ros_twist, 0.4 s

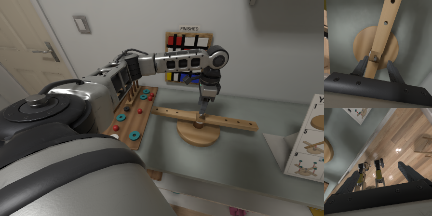R 363 -178 268, 0 0 -100, 0 -100 0, 110. L 477 240 144, 0 0 -100, 77 64 0, 54. Base. Head 49 41. Camera 95 64 473, 49 57 -66, 76 -65 0

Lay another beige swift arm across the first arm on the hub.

right_twist: {linear: {x: 0.000, y: 0.000, z: 0.000}, angular: {x: 0.00, y: 0.00, z: 0.00}}
right_gripper: {position: 0.110}
left_twist: {linear: {x: -0.105, y: 0.211, z: 0.047}, angular: {x: 0.00, y: 0.01, z: 0.67}}
left_gripper: {position: 0.054}
cmd_vel: {linear: {x: 0.000, y: 0.000}, angular: {z: 0.000}}
head: {pan: 0.00, tilt: 0.00}
